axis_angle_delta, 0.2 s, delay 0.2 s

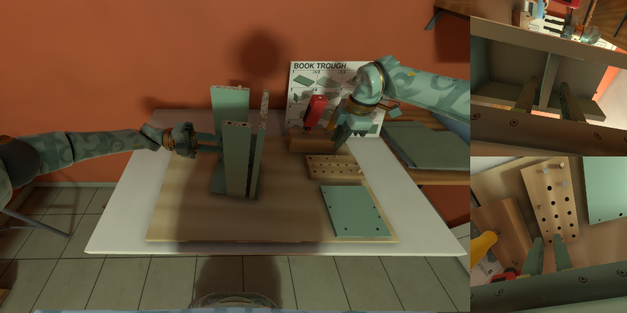R 554 -325 150, 0 1 -100, -100 5 0, 17. L 511 52 179, -15 -99 0, -1 1 100, 35. Base. Head 0 50. Camera 148 0 556, 64 0 -77, 0 -100 0

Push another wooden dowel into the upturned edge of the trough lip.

right position: 1.0 -4.5 -5.8; rotation: -0.14 -0.10 0.98 2.3
left position: 0.0 0.0 0.0
base: 0.0 0.0 0.0
